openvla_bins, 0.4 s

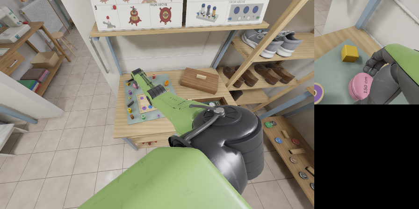R -183 -171 904, 0 53 85, -40 -78 49, 61, tips 15 8 125, 24 84 125, 6 84 125, -10 40 66. Base. Camera 1572, 0 -53 -85

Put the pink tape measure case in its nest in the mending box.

128 128 128 128 128 128 128 128 130 128 128 123 128 128 123 128 128 128 128 128 128 128
